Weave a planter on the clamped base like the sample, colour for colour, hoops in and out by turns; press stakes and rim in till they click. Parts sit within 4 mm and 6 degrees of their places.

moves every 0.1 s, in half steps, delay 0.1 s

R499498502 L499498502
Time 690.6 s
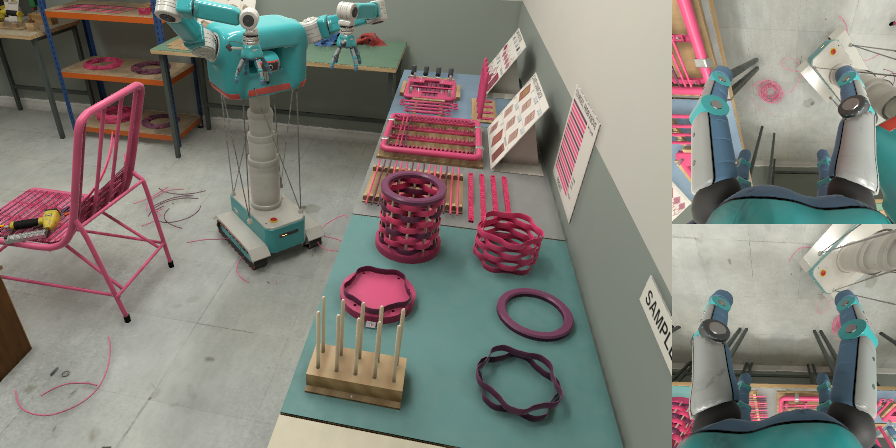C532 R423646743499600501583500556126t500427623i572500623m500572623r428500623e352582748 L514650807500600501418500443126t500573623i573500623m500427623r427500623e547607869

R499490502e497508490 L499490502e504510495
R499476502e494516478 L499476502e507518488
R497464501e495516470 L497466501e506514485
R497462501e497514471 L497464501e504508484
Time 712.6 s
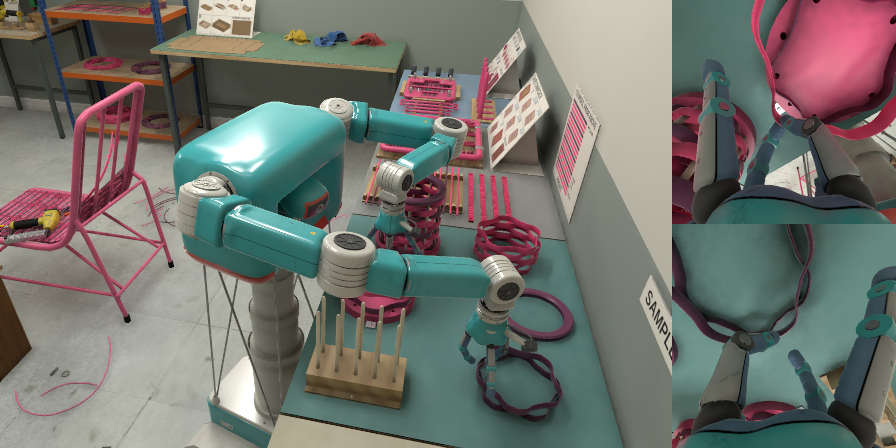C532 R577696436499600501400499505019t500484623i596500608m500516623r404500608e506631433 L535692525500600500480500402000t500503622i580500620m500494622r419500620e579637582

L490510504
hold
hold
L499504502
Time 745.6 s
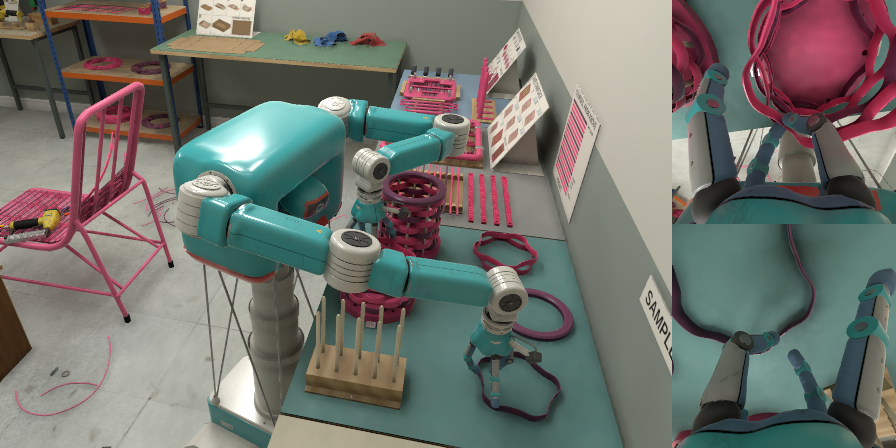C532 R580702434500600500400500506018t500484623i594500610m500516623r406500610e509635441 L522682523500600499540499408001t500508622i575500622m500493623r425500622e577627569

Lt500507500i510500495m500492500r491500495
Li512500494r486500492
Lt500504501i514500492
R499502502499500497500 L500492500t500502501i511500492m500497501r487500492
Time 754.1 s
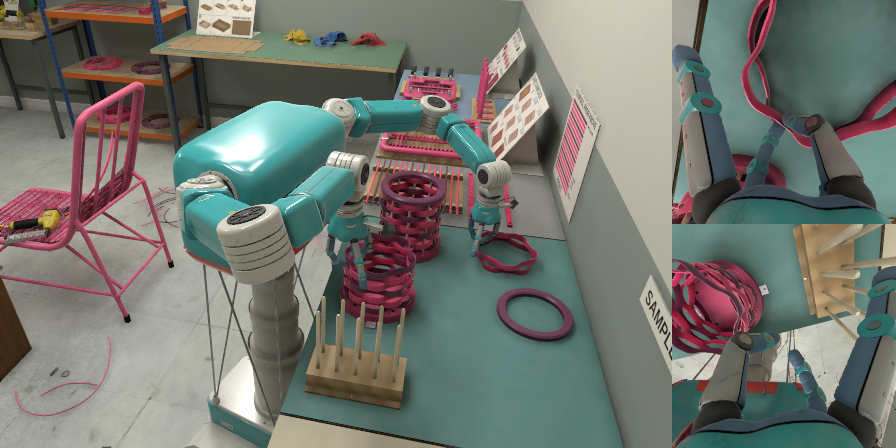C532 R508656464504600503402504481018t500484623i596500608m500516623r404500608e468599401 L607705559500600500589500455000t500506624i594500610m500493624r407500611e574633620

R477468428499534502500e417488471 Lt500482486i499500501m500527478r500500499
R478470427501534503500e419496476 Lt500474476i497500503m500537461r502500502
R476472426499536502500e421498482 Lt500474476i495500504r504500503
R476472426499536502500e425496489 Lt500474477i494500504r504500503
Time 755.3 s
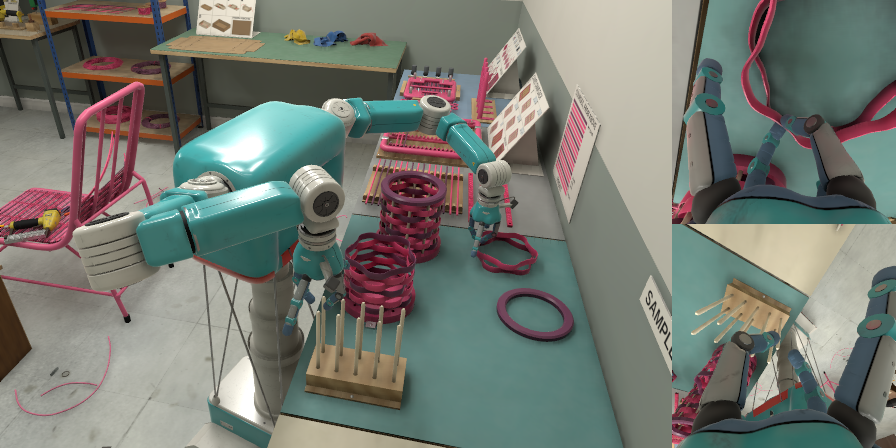C532 R494643418501600500415500553018t500484623i596500608m500516623r404500608e425598396 L607704559500600500589500455000t500504622i581500620m500495622r415500618e574633620

R496504488499508502500 Li496500502
hold
hold
Li498500501
hold
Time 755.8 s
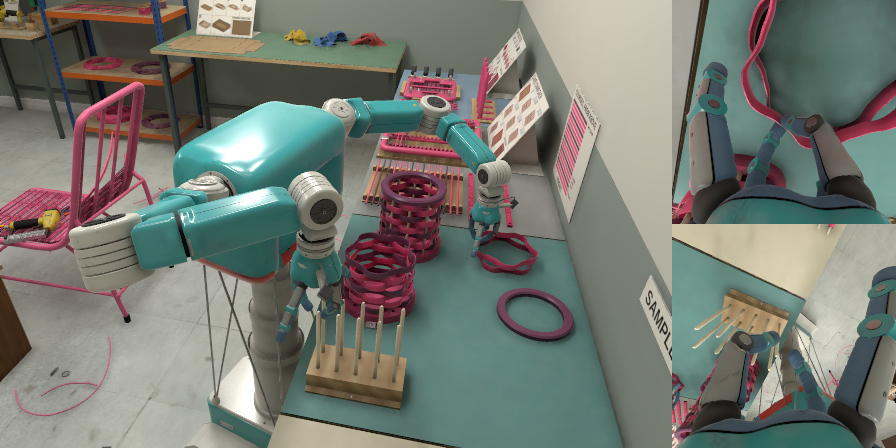C532 R493644416500600500417500556018t500484623i596500608m500516623r404500608e424598396 L607705559500600500589500455000t500504622i577500622m500495622r415500618e574633620

L498492499
L498480499
L498462499500502500500
L494438493500508500500
L486418481500514500500
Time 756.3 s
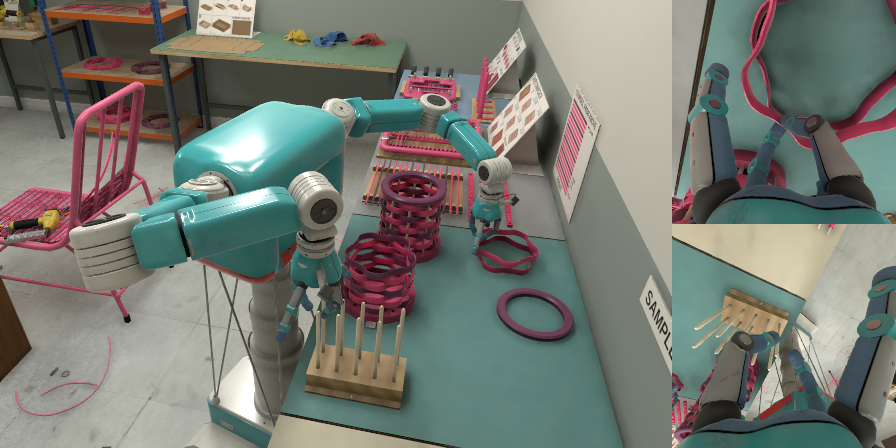C532 R493644416500600500417500556018t500484623i596500608m500516623r404500608e425598396 L607699558500600500589500454000t500504622i576500622m500495622r415500618e574630620

L475410466500516500500
L463412453500518500500
L451420444500518500500
Re498500499 L441430438500518500500e510470463
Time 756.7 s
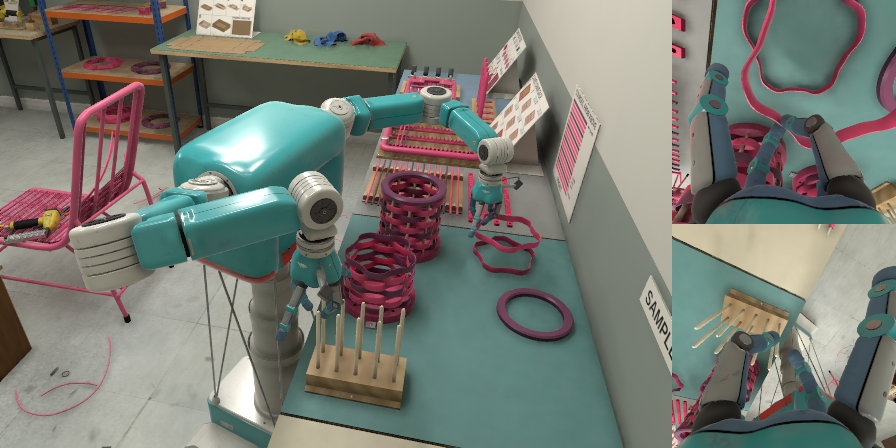C532 R493644416500600500417500556018t500484623i596500608m500516623r404500608e425598396 L601681550500600500582500443000t500504622i576500622m500495622r415500618e576623616

L431442436499518502500e511472455
L424452437499518502500
L418458441500518500500
L412462446500518500500
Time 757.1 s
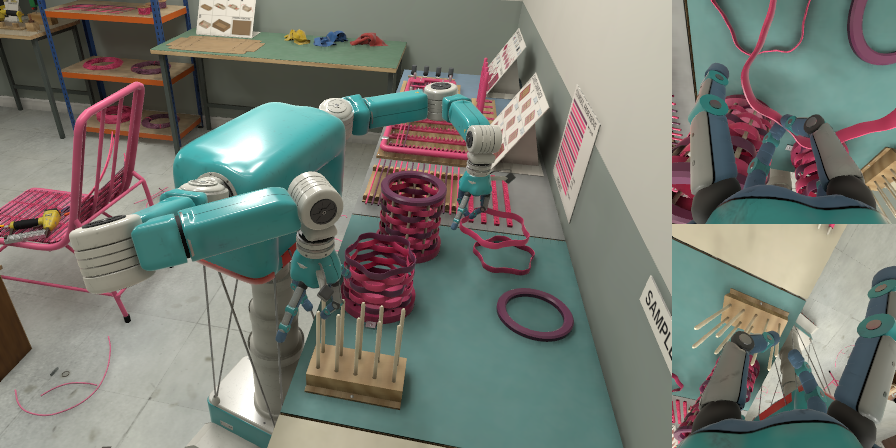C532 R493644416500600500417500556018t500484623i596500608m500516623r404500608e425599396 L584668535500600500572500431000t500504622i576500622m500495622r415500618e578618606

L406468450500518500500
L402474455500518500500
L399478462500518500500
L396482469499518502500
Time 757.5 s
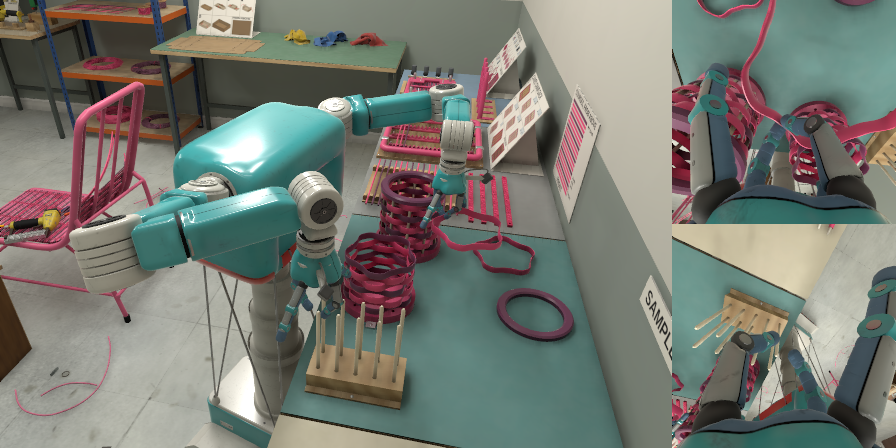C532 R493644416500600500417500556018t500484623i596500608m500516623r404500608e425599396 L566663526501600501564500423000t500504622i576500622m500495622r415500618e579615594

L393488477499518502500
L391494482500518500500
L390500491500518500500
L395508499499518502500
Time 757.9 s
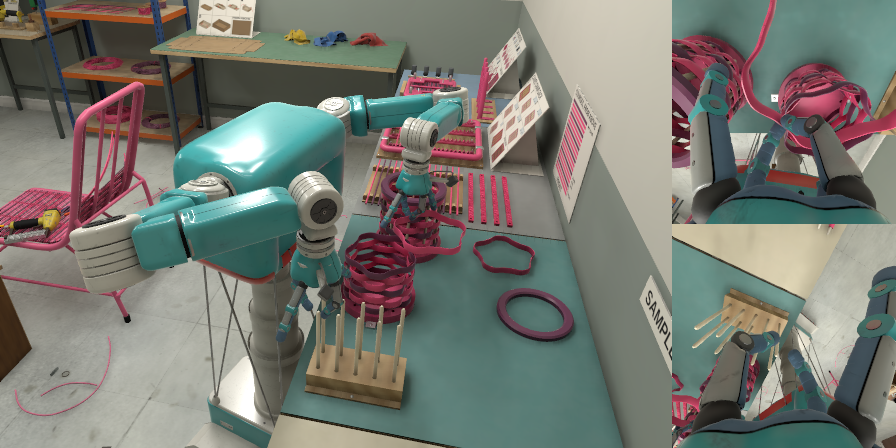C532 R493644416500600500417500556018t500484623i596500608m500516623r404500608e425599396 L542662521501600500552500415000t500504622i576500622m500495622r415500618e579613580

L405518505499516502500
L426524507500514500500
L453524505500510500500
L476520506500506500500
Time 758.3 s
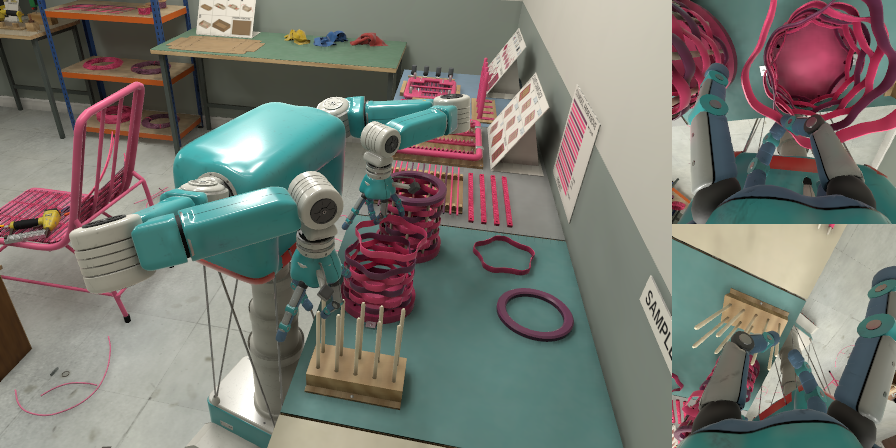C532 R493644416500600500417500556018t500484623i596500608m500516623r404500608e425599396 L524666522501600500542500409000t500504622i576500622m500495622r415500618e577615570

hold
L497500501
L498498499499500502500
hold
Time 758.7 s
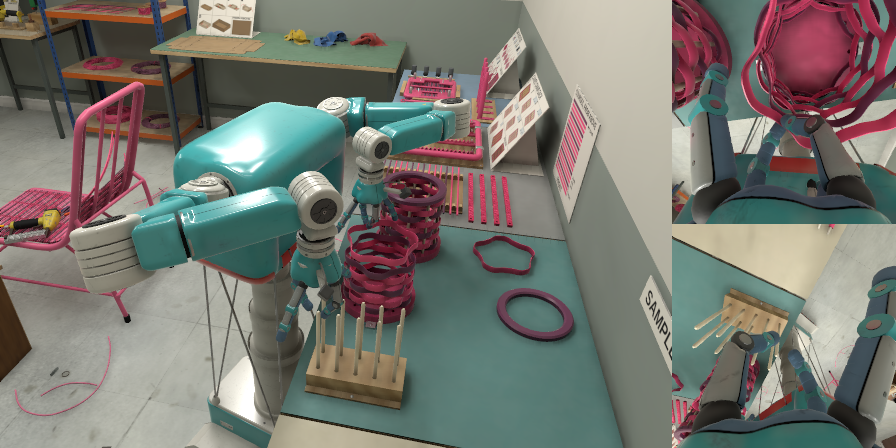C532 R493644416500600500417500556018t500484623i596500608m500516623r404500608e425599396 L522668522500600500541500409000t500504622i576500622m500495622r415500618e577616569

hold
L500502500
L498510499
L498514499
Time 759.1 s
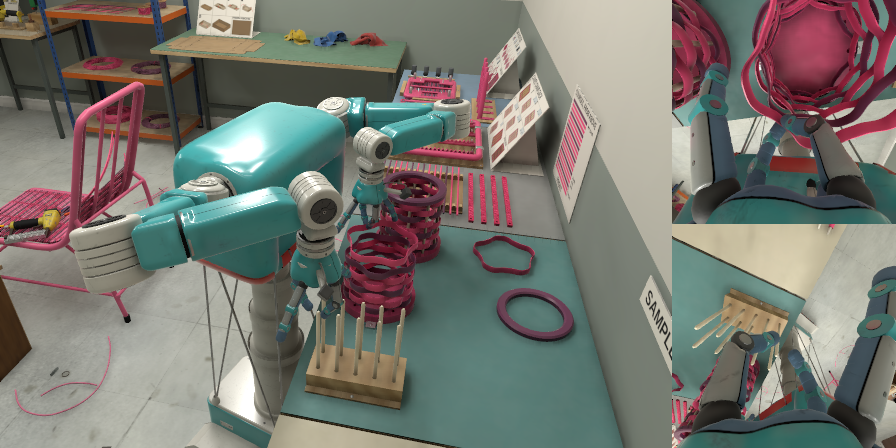C532 R493644416500600500417500556018t500484623i596500608m500516623r404500608e425599396 L523669522500600500541500409000t500504622i576500622m500495622r415500618e577617569

L498514499
L500512500
L500508500t500480485m500530474
L499504502t500493496m500512493
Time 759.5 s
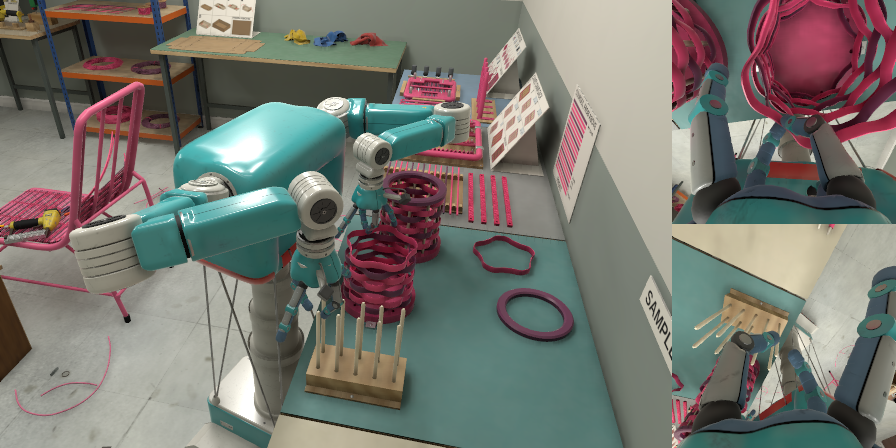C532 R493644416500600500417500556018t500484623i596500608m500516623r404500608e425599395 L523672522499600500541500409000t500504622i576500622m500495622r415500618e577619569

L497502501t500501500m500499500
Lt500502500m500498500
Lt500503500m500497500
Lt500504500m500496500
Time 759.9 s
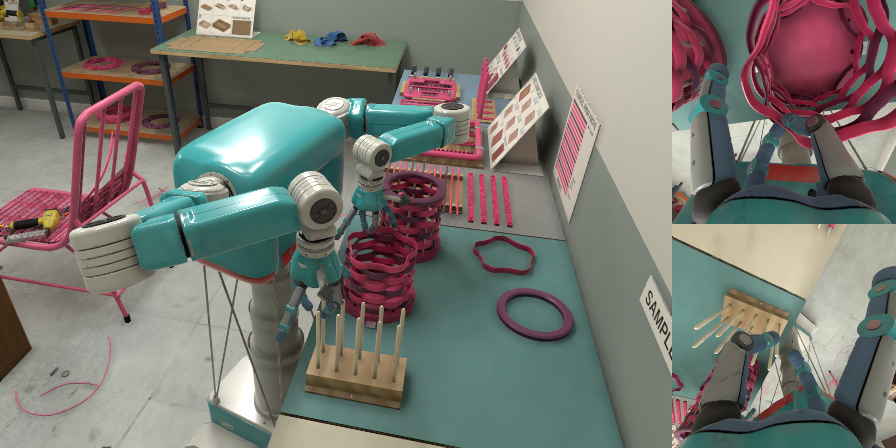C532 R493644416500600500417500556018t500484623i596500608m500516623r404500608e425599395 L522673522500600500540500409000t500507622i576500622m500493623r415500618e577619569

Lt500508500i510500495m500492500r494500496
Lt500506500i514500492m500493500r495500496
Li514500491m500495500r491500493
Lt500501501i510500493
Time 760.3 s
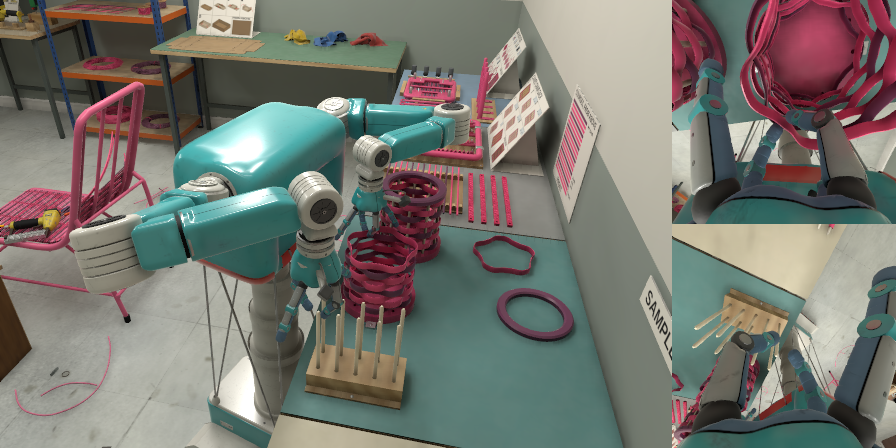C532 R493644416500600500417500556018t500484623i596500608m500516623r404500608e425599395 L522673522500600500540500409014t500514622i586500617m500487623r413500616e577619569

Rt500497501i499500501m500503501r501500501 Li507500495r494500495
Rt500484505i494500506m500516505r506500506 Li506500495
Rt500463505i485500511m500537505r514500511 Lr497500497
Rt500452500i480500513m500549500r520500513 Lr494500495
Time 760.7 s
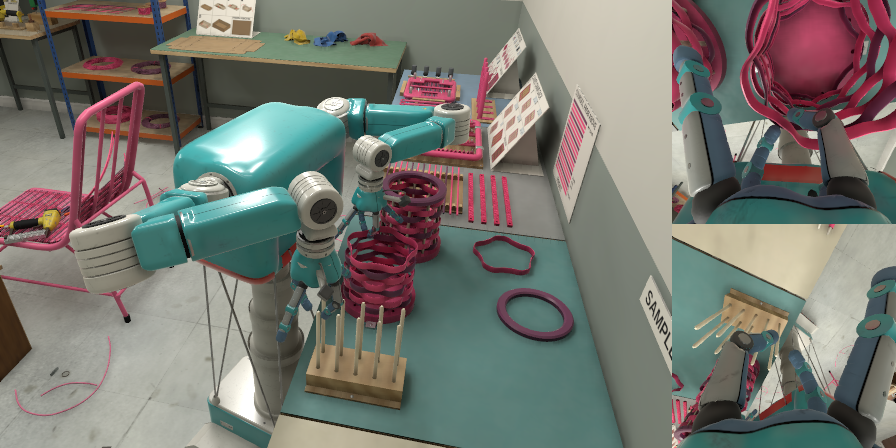C532 R493644416500600500417500556034t500475627i594500611m500523626r406500611e425599396 L522673522500600500540500409016t500514623i594500611m500485623r409500613e577619569

Rt500461496i481500511m500543496r519500511 Li502500498
Rt500475494i488500506
Rm500513496 Li502500498r498500498
hold
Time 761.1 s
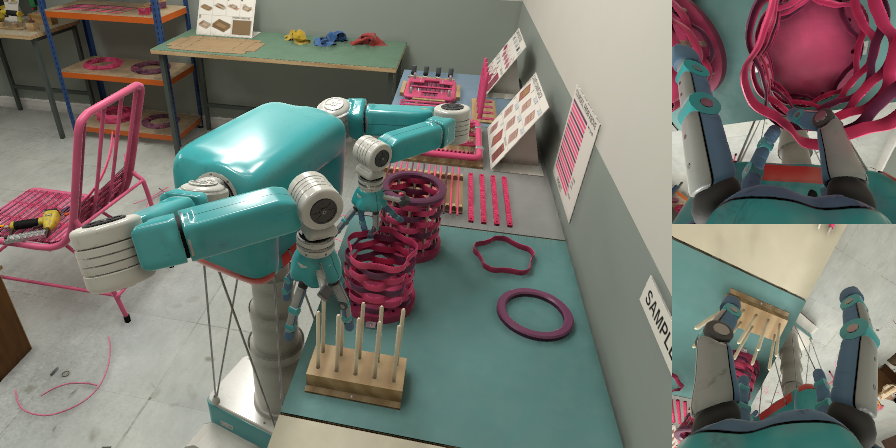C532 R493644416500600500417500556126t500430624i574500623m500570624r426500623e425599396 L522673522500600500540500409016t500514623i594500610m500485623r404500608e577619569

Rr501500500
Rt500511500i491500500m500492500r509500500 L500492500t500501500m500499501
Rt500513500i488500500m500488500r512500500 L499480502
Ri489500500m500489500r511500500 L509462499
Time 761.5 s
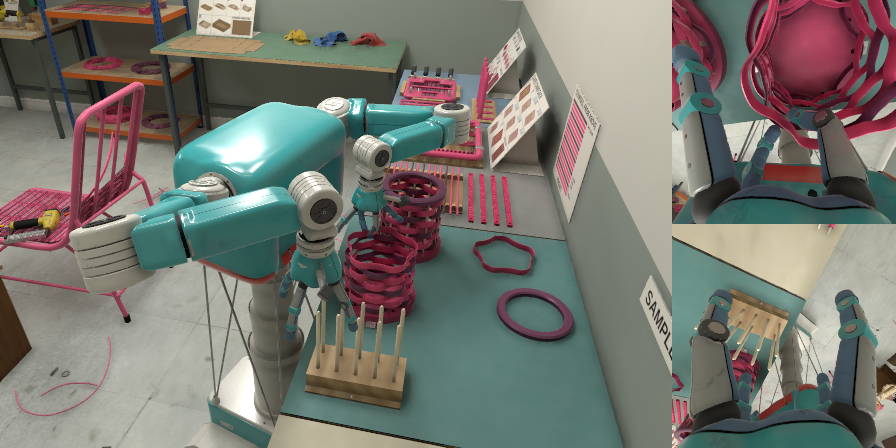C532 R493644416500600500417500556122t500433624i568500624m500568624r432500624e425599395 L523672522499600500541500409017t500515623i594500610m500485623r404500609e577618569

Rt500508499i490500499m500490499r510500499 L529448498t500501500
Rt500506500i489500500m500489500r510500500 L556448499500498500500
Rt500505500i489500500m500489500r510500500 L584462501
Rt500505500i488500500m500488500r511500500 L599478505
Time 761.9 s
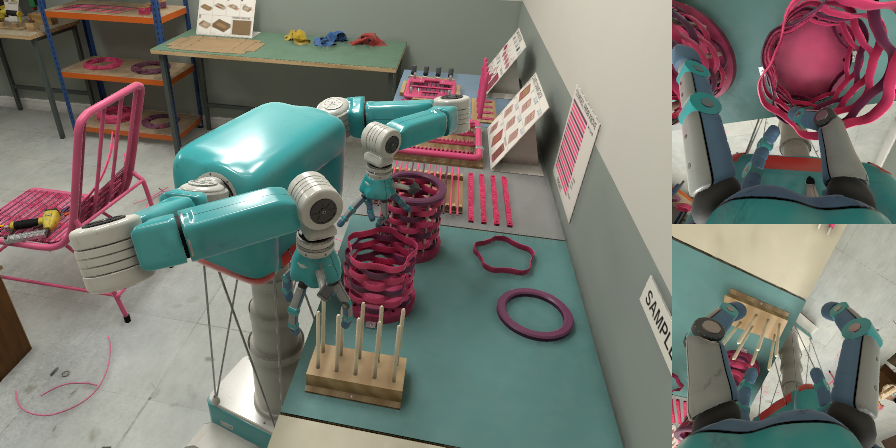C532 R493644416500600500417500556097t500444623i554500623m500554623r445500623e425599395 L532663522500600500541500409018t500516623i594500610m500484624r404500609e578614578

Rt500506500i489500500m500489500r511500500 L605490512500498500500
Rt500507500i488500500m500489500r511500500 L606498521
Rt500508500i488500500m500488500r512500500 L604504526
Rt500509500i488500500m500488500r512500500 L601510532e498506564
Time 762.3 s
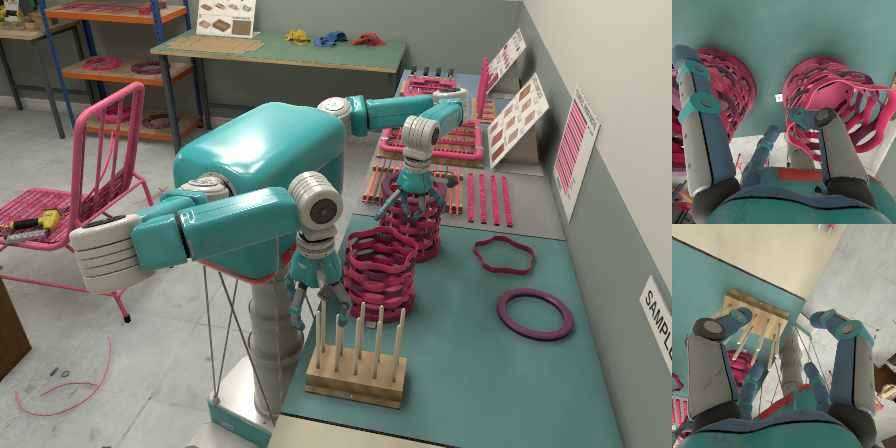C532 R493644416500600500417500556077t500451623i542500623m500542623r457500624e425599395 L554661525499600500542500409018t500516623i594500610m500484624r404500609e580616593

Rt500509500i488500500m500488500r513500500 L600514535501498498500
Rt500512500i487500500m500487500r513500500 L598518541
Rt500512500i487500500m500487500r513500500 L594522546
Rt500512500i487500500m500487500r513500500 L590524551499498497500
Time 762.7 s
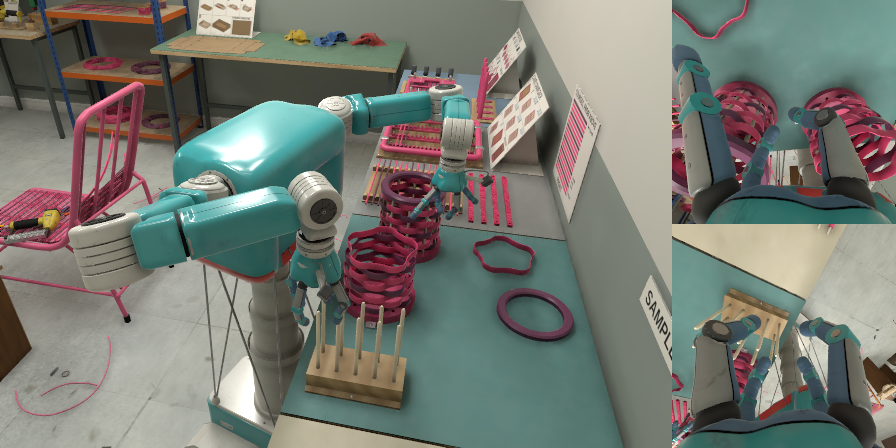C532 R493644416500600500417500556051t500463623i528500624m500528624r472500624e424598395 L576665533499600500543501410018t500516623i594500610m500484624r404500609e578618605

Rt500513500i494500500m500494500r507500500 L586528556
R497496501t500512500i494500499m500493499r507500499 L582532559
Rt500512499i496500499 L579536561500498500500
Rt500507497i486500494m500486494r514500494 L574542564
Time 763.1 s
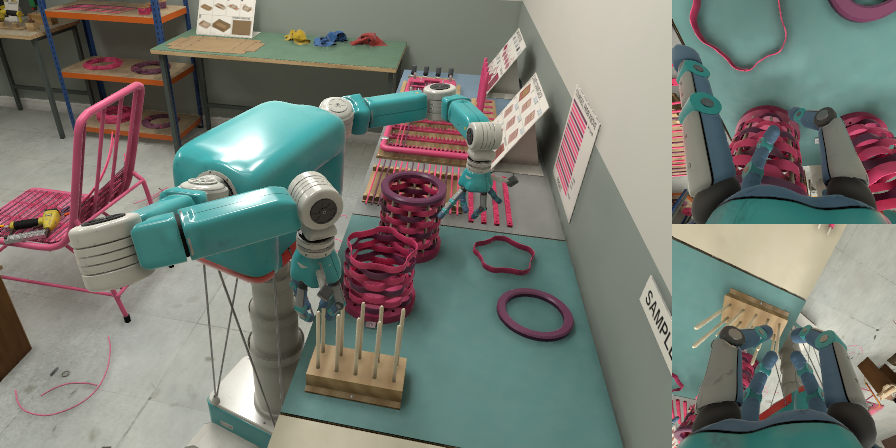C532 R493644416500600500417500556024t500480623i518500623m500517623r482500623e424598395 L597673546499600500544500410018t500516623i594500610m500484624r404500609e576621615

Rt500503500i498500500m500498500r502500500 L568548568501498498500
Rt500505498i493500497m500492497r508500497 L560556567
Rt500512495i486500492m500486492r514500492 L552566564
Rt500501500i500500501m500501500r499500500 L541572555500498500500
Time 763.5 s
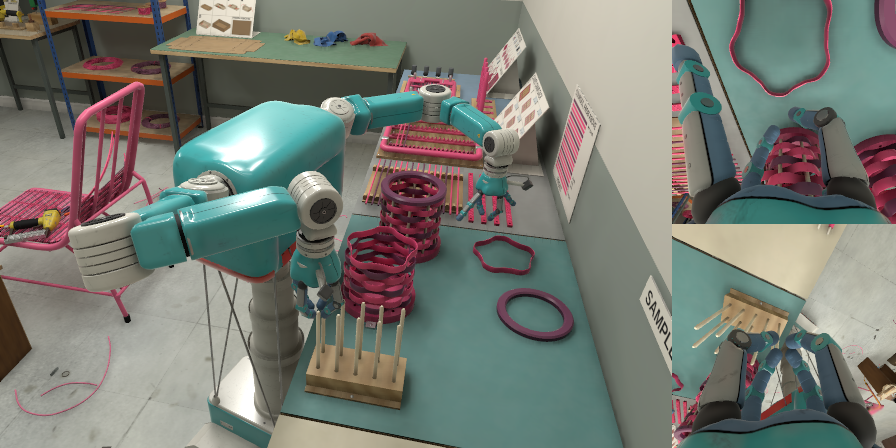C532 R493644416500600500417500556012t500485622i511500621m500510621r489500621e424598395 L609684559500600500545500411018t500516623i594500610m500484624r404500609e574626622

Rt500497502i507500503m500508503r492500503 L529574542
Rt500494504i509500504r491500504 L516564526
L506546513
Rt500499501 L500524504
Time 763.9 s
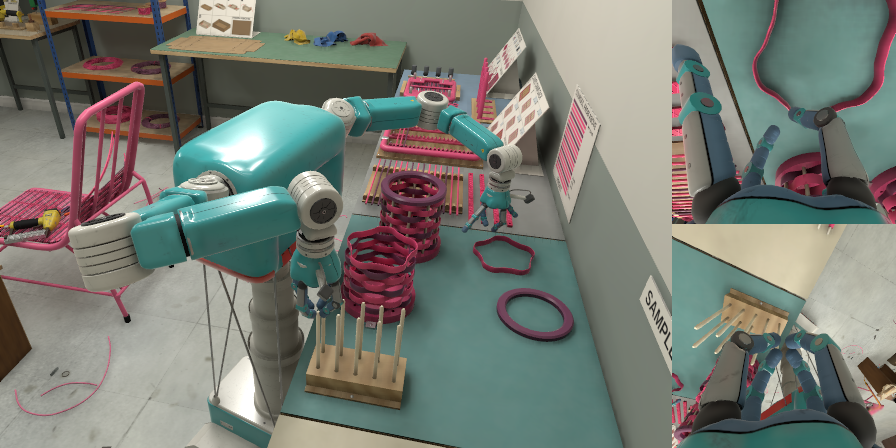C532 R493644416500600500417500556016t500485623i514500622m500514622r486500622e424598395 L615699567499600500546500411018t500516623i594500610m500484624r404500609e573632623

Rm500501501
hold
hold
L500508500
L501520498
